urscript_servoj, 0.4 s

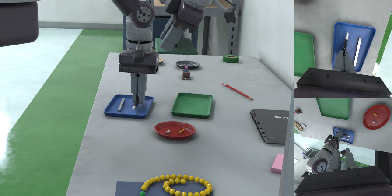R joints 23 42 13 96 49 50 162, 466 -219 1006, 9 59 -80, -67 -56 -49, 19. L joints -32 80 8 48 0 43 62, 511 -96 828, 1 -1 -100, -49 87 -1, 6. Torso joints 806. Camera -375 -872 1201, 73 61 -30, 65 -76 3
servoj([0.3946, 0.7332, 0.2350, 1.6764, 0.8466, 0.8804, 2.8273]) # right
rq_move(203) # right
servoj([-0.5619, 1.4046, 0.1399, 0.8330, 0.0052, 0.7507, 1.0746]) # left
rq_move(239) # left
set_torso([0.806])

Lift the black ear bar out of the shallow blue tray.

servoj([0.3516, 0.7271, 0.2572, 1.6977, 0.9258, 0.8684, 2.8131]) # right
servoj([-0.4767, 1.0982, 0.3010, 1.1268, 0.3173, 0.5256, 0.9497]) # left
rq_move(255) # left
